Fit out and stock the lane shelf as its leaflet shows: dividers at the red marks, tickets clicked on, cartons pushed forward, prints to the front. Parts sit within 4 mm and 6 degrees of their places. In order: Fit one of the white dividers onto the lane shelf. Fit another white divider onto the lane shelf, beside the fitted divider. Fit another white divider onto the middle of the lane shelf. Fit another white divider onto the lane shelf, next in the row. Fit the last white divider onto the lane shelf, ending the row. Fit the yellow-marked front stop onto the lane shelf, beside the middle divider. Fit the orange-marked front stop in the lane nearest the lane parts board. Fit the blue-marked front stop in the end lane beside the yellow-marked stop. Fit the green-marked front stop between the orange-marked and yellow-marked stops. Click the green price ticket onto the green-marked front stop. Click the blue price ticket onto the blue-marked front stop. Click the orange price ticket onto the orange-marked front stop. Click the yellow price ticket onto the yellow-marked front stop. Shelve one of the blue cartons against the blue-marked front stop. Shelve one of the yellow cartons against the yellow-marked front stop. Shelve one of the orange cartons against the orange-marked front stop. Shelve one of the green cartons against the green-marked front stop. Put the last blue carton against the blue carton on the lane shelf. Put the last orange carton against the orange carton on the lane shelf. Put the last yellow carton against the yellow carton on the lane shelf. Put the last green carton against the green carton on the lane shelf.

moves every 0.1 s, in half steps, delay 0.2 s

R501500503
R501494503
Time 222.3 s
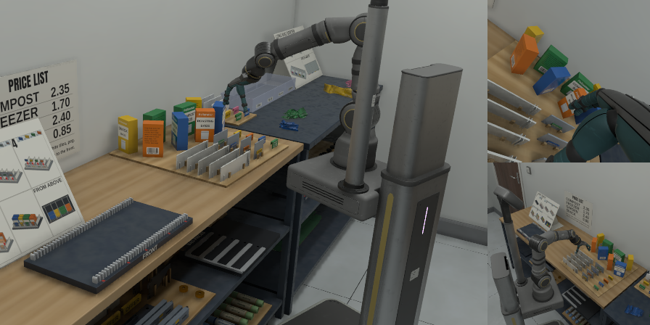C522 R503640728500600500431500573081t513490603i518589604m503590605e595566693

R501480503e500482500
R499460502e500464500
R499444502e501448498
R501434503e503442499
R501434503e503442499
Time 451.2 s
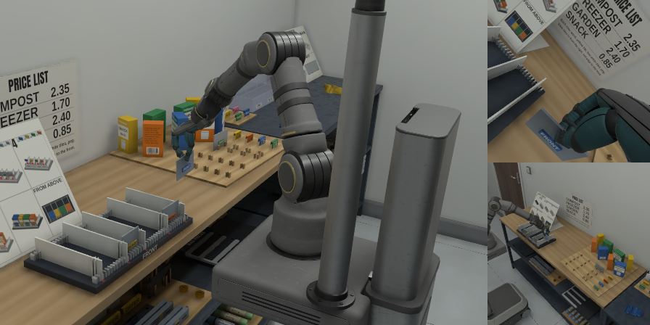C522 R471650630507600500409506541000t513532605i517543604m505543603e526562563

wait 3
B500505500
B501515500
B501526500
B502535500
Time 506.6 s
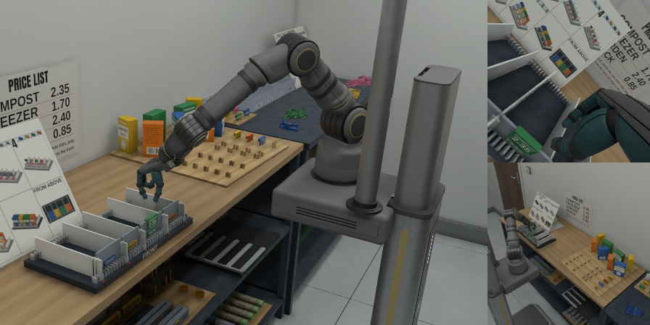C522 R453658590504600501411503545009t513524605i513555605m505537562e538569606

R473426660502508475500
R479434665499508476500
R485446672497506477500
R494456676494504478500
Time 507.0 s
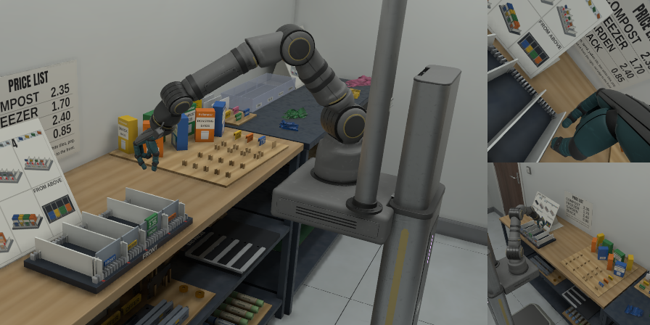C522 R449647614517599502414514549009t513524605i513555605m505537562e536566618

R501466679492504479500
R510474680490504483500
R516480681489502484500
R525486680486502487500
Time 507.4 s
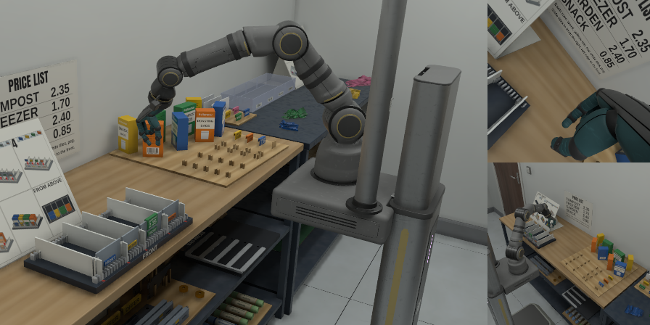C522 R449641641528596498417525550009t513524605i513555605m505537562e534566630

R532492679484500491500
R541498679485500494500
R548500677486500498500
R556506674487500501500
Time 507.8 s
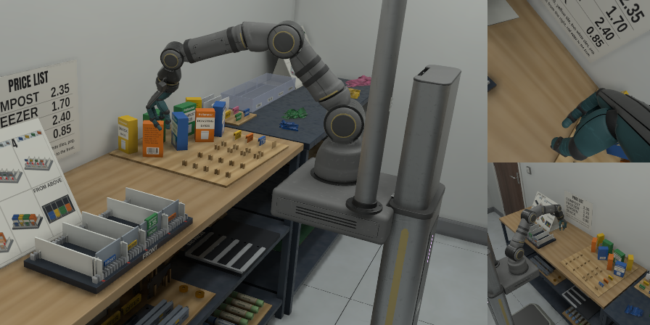C522 R454639668534594490419534548009t513524605i513555605m505537562e534568642

R564510671487498505500
R572514668490498509500
R577518666491498511500
R584522660494498513500
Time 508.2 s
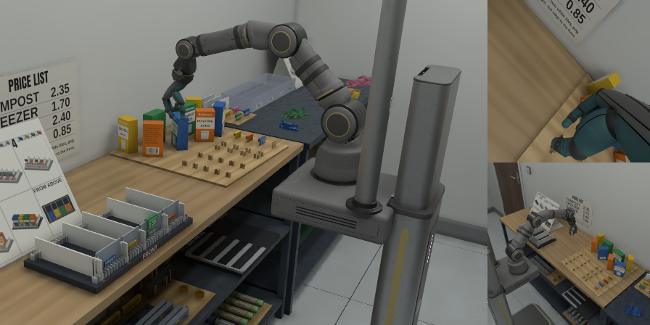C522 R463640694532593484419536545009t513524605i513555605m505537562e537571654

R590526656496498515500
R597530650499498517500
R603534646503500519500
R607540642505500519500
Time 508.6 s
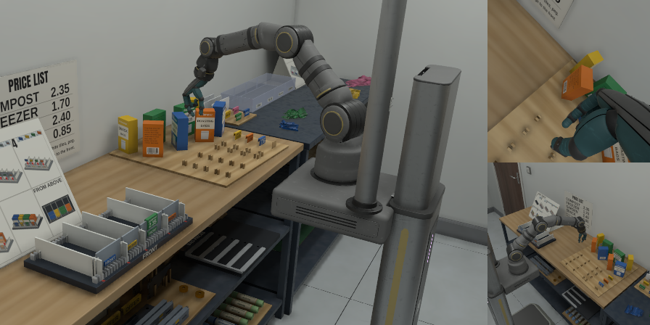C522 R476644718526595481415531543009t513524605i513555605m505537562e543574666

R610546634507500518500
R615556628509500519500
R618564620512500518500
R621572613514502517500
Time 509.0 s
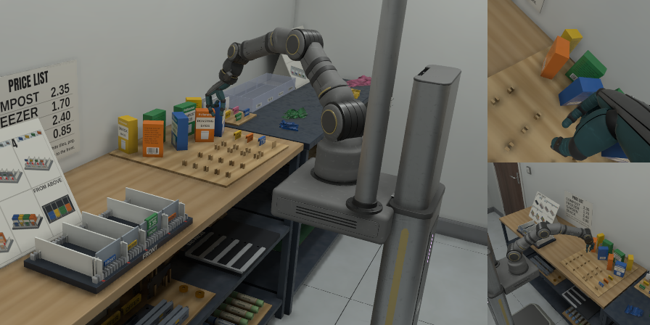C522 R492651740516597484413521544009t513524605i513555605m505537562e552578677

R622578607517502516500
R619578599519504517500
R613576592518504514500
R598566577516502513500
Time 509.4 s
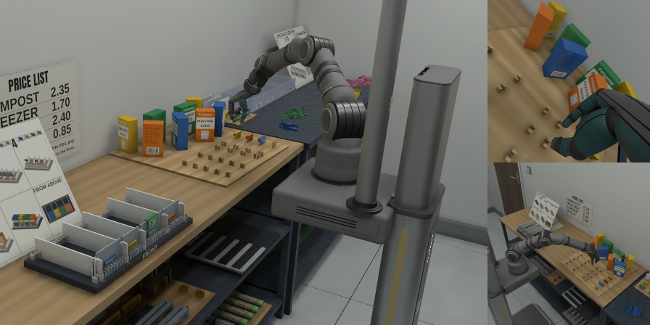C522 R511663757507599492412510546009t513524605i513555605m505537562e563585686

R574552560513502510500
R551536539
hold
R511508509
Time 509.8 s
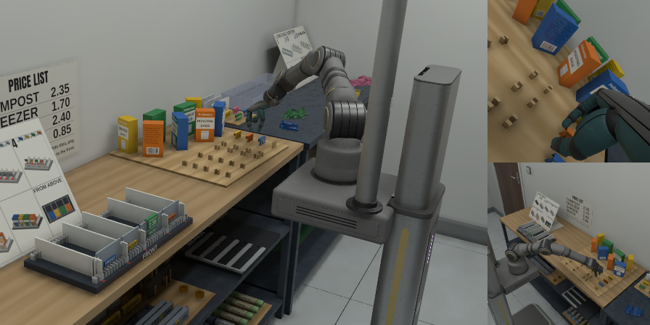C522 R524672768501600499412501547009t513524605i513555605m505537562e571593691

hold
hold
hold
hold
hold
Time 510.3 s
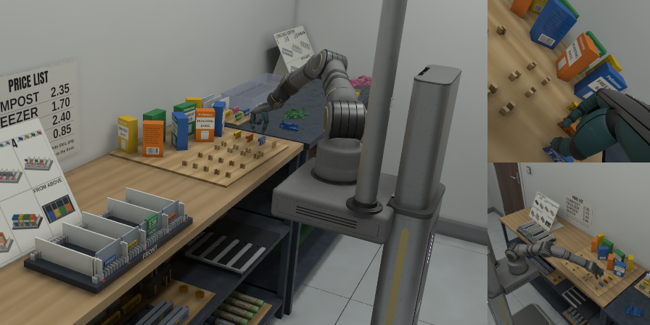C522 R525673769500600500412500547009t513524605i513555605m505537562e572595691

hold
R497500497
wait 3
R500498500
hold
hold
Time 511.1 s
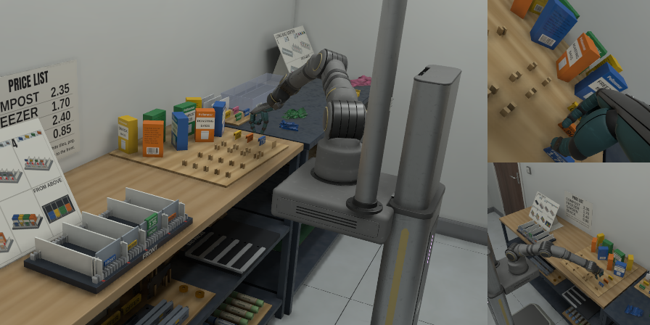C522 R525673769500600500412500547009t513524605i513555605m505537562e572594691

B500496500
B500487500
B499479499
B499479499
hold
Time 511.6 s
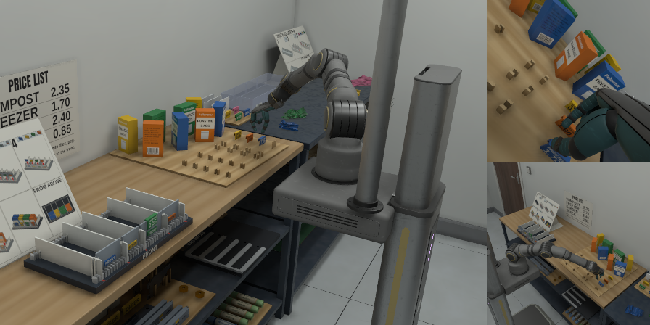C522 R527673773500600500412500547009t513524605i513555605m505537562e574594695

hold
hold
hold
hold
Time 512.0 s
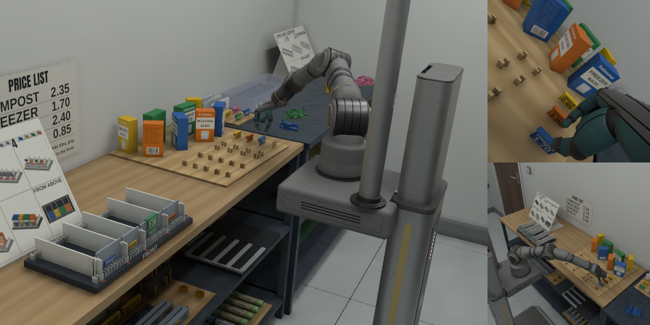C522 R529673775500600500412500547009t513524605i513555605m505537562e576594698

hold
hold
R499510502
R500524504
R500536504
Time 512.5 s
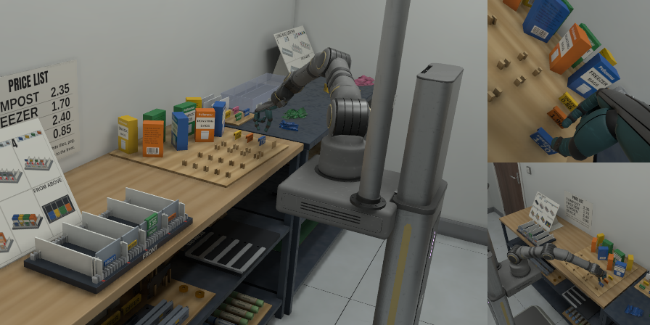C522 R529673775500600500412500547009t513524605i513555605m505537562e576594698

R500542504
R501540503501500503500
R500536500
R500524500
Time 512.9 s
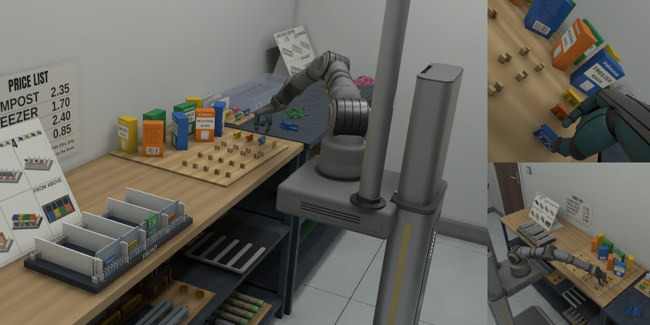C522 R529678776500600500412500547009t513524605i513555605m505537562e576599699

R500514500500500500500
hold
hold
hold
